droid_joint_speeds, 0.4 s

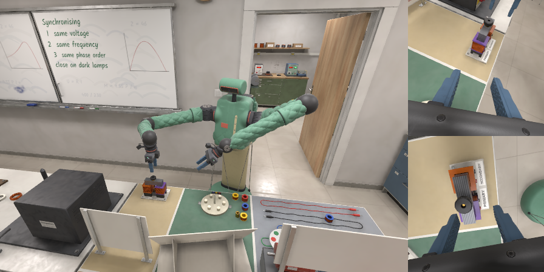R joints 87 44 -74 91 -93 104 118, 859 -268 206, 0 0 -100, -95 -32 0, 55. L joints 131 34 -135 116 -74 9 9, 765 2 238, 38 -69 -61, -87 -49 0, 50. Torso joints 615. Base. Camera 1654 445 933, -81 -37 -45, -41 91 -1

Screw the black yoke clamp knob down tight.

[0.07, 0.33, -0.02, 0.52, 0.19, 0.01, -0.38, 0.50, -0.01, -0.01, -0.01, -0.01, -0.01, -0.02, 0.00, 0.55, 0.009, 0.000, 0.000, 0.000]
